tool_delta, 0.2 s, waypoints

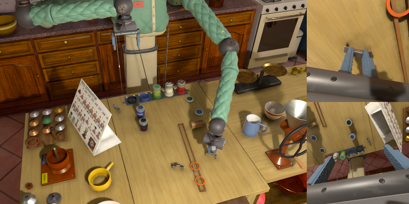R -140 720 1286, 0 100 0, -98 0 -22, 110. L 324 1257 1035, 0 100 0, -88 0 47, 19. Base. Camera 1297, 0 65 76, 100 0 0

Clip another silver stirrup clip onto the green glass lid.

R500500500500500500500 L492514478500500497481 B500500500
